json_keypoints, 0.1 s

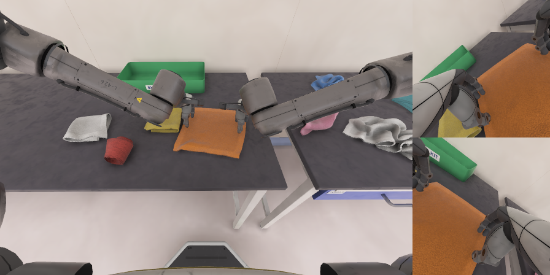R 579 -131 52, 0 0 -100, 99 -16 0, 43, tips 14 21 134, 25 80 135, 6 81 135, -12 81 131. L 609 72 52, -1 0 -100, -99 11 1, 43, tips 14 -21 134, 25 -81 136, 7 -80 135, -11 -81 131. Base. Head 0 49. Camera 133 0 483, 66 0 -75, 0 -100 0
{"right": {"points": [578.8, -130.8, 171.7, 547.5, -125.9, 51.6, 610.1, -136.1, 51.7], "thumb": [13.7, 20.8, 134.4], "index": [24.7, 80.2, 135.3], "middle": [6.5, 80.5, 135.4], "ring": [-11.6, 81.2, 131.2]}, "left": {"points": [610.3, 72.1, 171.9, 577.5, 75.5, 52.3, 640.2, 68.3, 51.5], "thumb": [13.8, -21.2, 134.0], "index": [24.9, -80.9, 135.8], "middle": [6.7, -80.3, 135.3], "ring": [-11.4, -80.9, 131.4]}, "base": [0.0, 0.0, 0.000], "head": [0.001, 0.849]}

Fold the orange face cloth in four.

{"right": {"points": [579.7, -131.0, 152.4, 548.4, -126.1, 32.4, 611.2, -136.3, 32.4], "thumb": [13.2, 21.4, 134.4], "index": [24.7, 80.5, 136.0]}, "left": {"points": [612.2, 72.9, 152.5, 580.2, 76.6, 32.6, 642.9, 66.8, 32.4], "thumb": [13.5, -21.0, 133.6], "index": [24.7, -81.2, 135.7], "middle": [6.6, -80.8, 135.5]}, "base": [-0.1, 0.1, 0.000], "head": [0.002, 0.849]}
